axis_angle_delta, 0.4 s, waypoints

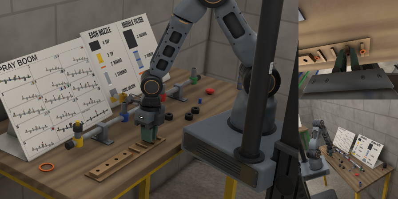R 279 245 30, 0 -1 -100, 22 -98 1, 14. Base. Camera -771 1222 798, 67 -62 -41, -66 -75 5

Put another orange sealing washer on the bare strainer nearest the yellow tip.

position: 1.9 0.0 6.0; rotation: 0.74 -0.65 0.18 0.1; gripper: 1.0
